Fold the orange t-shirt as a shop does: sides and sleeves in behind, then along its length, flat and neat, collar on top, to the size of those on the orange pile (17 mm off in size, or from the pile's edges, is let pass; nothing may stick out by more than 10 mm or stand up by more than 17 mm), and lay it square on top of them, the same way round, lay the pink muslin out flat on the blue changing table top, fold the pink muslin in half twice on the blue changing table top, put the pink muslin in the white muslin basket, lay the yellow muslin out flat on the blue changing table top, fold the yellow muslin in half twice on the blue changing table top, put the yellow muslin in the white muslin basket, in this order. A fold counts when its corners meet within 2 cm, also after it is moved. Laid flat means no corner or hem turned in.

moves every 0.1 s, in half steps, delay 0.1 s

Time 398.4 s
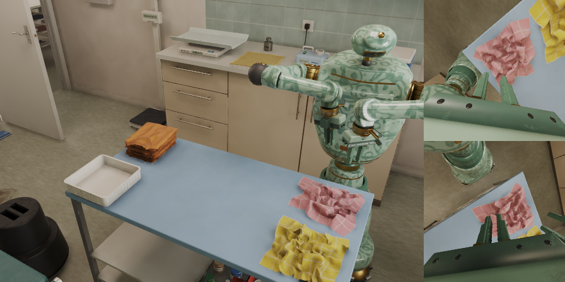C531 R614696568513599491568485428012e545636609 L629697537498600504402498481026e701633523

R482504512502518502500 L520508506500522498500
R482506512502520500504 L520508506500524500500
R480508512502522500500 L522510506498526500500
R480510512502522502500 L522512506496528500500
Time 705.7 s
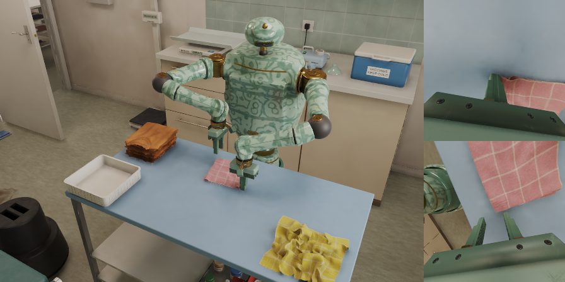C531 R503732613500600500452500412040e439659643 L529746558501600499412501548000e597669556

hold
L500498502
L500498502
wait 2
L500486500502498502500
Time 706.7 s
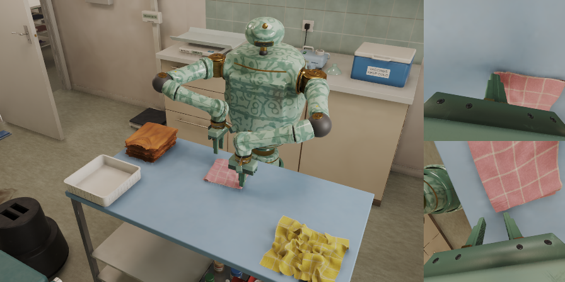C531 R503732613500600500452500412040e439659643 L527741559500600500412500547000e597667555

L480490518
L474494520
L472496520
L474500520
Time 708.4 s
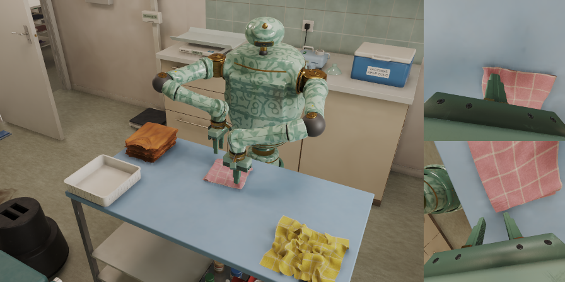C531 R503732613500600500452500412040e439659643 L523741562500600500412500548000e592667556

L524518480
L512526492
L506520498
hold
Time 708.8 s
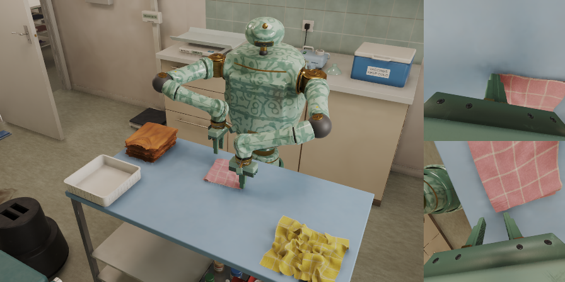C531 R503732613500600500452500412040e439659643 L528744558500600500412500548000e597668555

hold
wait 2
L500502500
L500504502
L500504502
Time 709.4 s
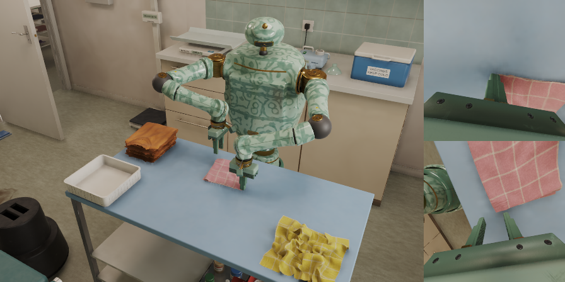C531 R503732613500600500452500412040e439659643 L528745558500600500412500548000e597669556

hold
L500502500
L500504500
hold
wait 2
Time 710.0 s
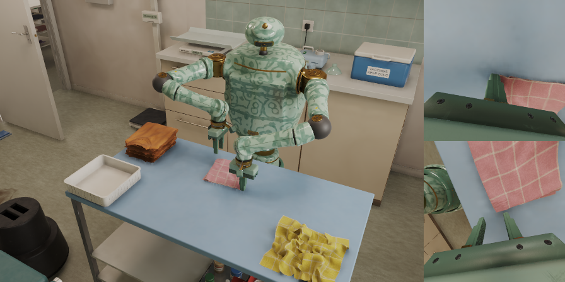C531 R503732613500600500452500412040e439659643 L528746558500600500412500548000e597669556

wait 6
L502502502
L502502504
L504502508
L506504510
L506504510
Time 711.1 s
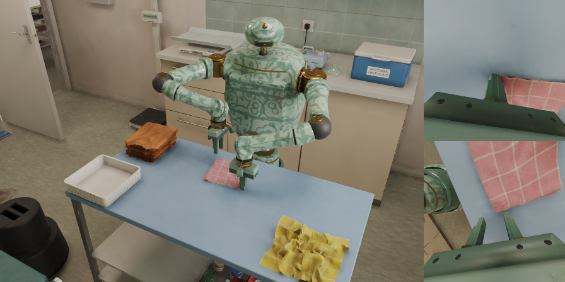C531 R503732613500600500452500412040e439659643 L528746559500600500412500548000e597669556

L506502510
L506502512
L506504510
L508504510
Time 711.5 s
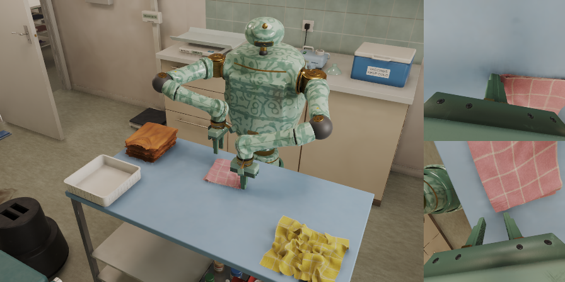C531 R503732613500600500452500412040e439659643 L529746560499600500412499548000e598669555

L508504512
L506502512
L506504512500500498500
L506504510
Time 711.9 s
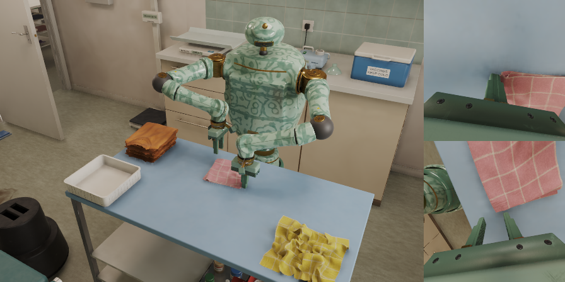C531 R503732613500600500452500412040e439659643 L530746562499600500412500548000e599669555

L506504510
L506502508
hold
L502504502
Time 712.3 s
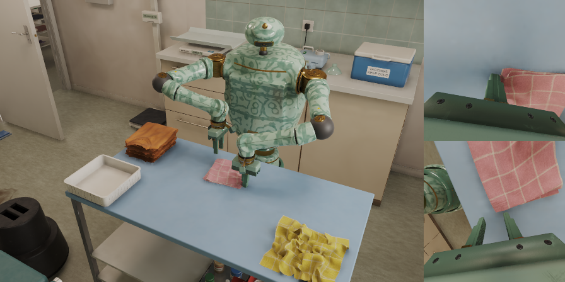C531 R503732613500600500452500412040e439659643 L531746564500600500412500548000e600669555

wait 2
L502502504
L504504508
L506504510
L508502510
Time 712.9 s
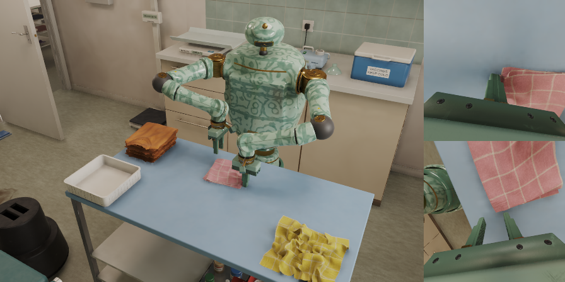C531 R503732613500600500452500412040e439659643 L531746564500600500412500548000e600669555

L508502510
L506504510
L506504510
L506504510
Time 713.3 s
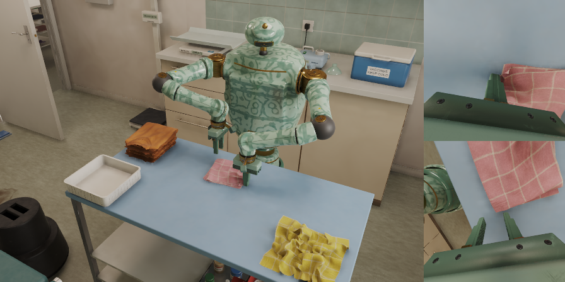C531 R503732613500600500452500412040e439659643 L532746566500600500412500548000e601669555

L506502508
hold
L502504504
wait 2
L502502500
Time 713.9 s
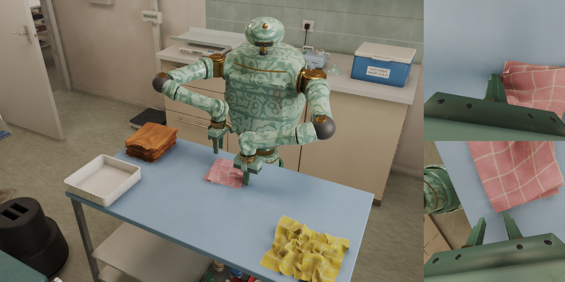C531 R503732613500600500452500412040e439659643 L533746567500600500412500548000e601669555

L500502498
L498504496
L498502494500500498500
L496502490
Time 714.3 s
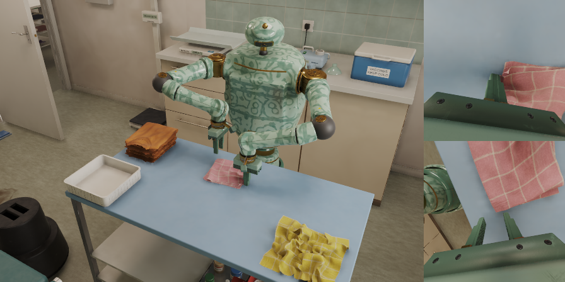C531 R503732613500600500452500412040e439659643 L533746566500600500412500548000e600669555

L494504490
L496504490
L496502490
L496502490
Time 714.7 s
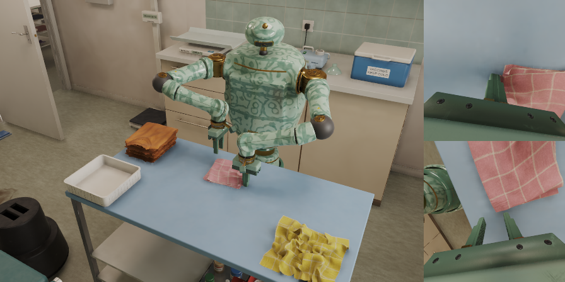C531 R503732613500600500452500412040e439659643 L532746565501600500412501548000e600669555

L496504492
L498502494
hold
L500502498500500500500
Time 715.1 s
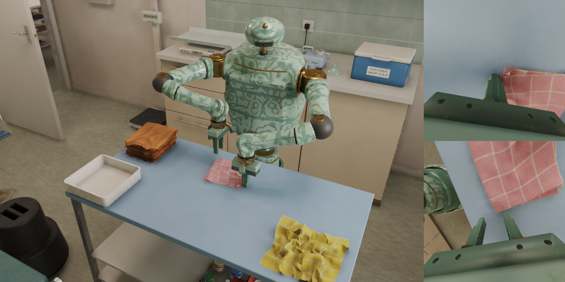C531 R503732613500600500452500412040e439659643 L531746563501600500412501548000e599669555

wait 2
L500504498
hold
L502502496498500502500
L502502494
L500504492
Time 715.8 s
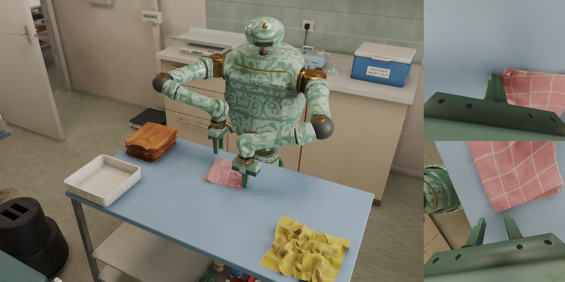C531 R503732613500600500452500412040e439659643 L531746563500600500412500548000e599669555

L498504492
L498502492
L496502492
hold
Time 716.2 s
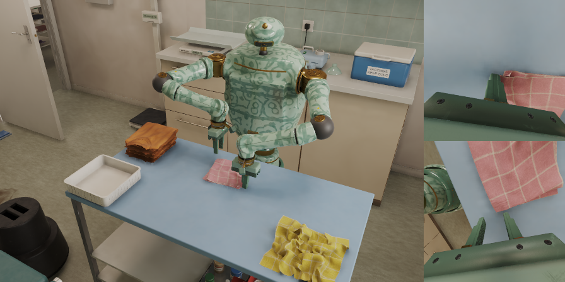C531 R503732613500600500452500412040e439659643 L531746561500600500412500548000e600669555

hold
L500502498
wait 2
L500504498
L500502496500498500500
L498502494
L498504494
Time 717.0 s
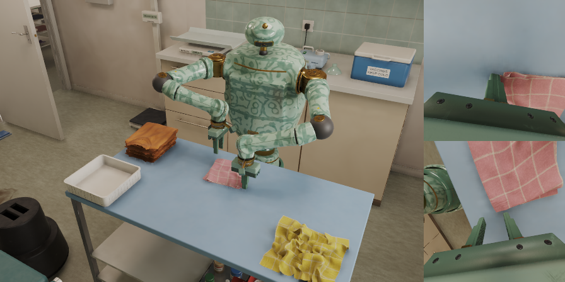C531 R503732613500600500452500412040e439659643 L531746561500600500412500548000e599669555

L498504494
L498502494
L498502492
L496502492
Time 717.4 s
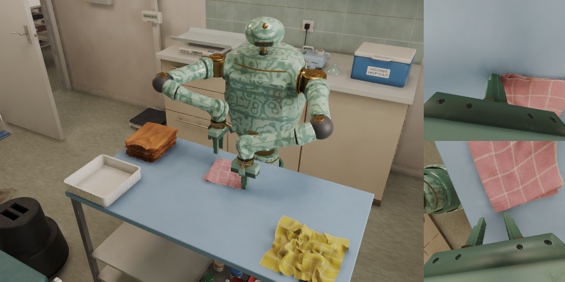C531 R503732613500600500452500412040e439659643 L530746560500600500412500547000e599669555

hold
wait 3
L500504498
L498504496500502500500
L498502494
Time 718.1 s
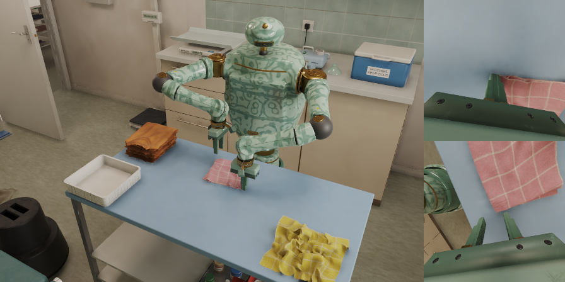C531 R503732613500600500452500412040e439659643 L530746559500600500412500547000e598669555

L496502494
L496502494
L496502494
L496504494
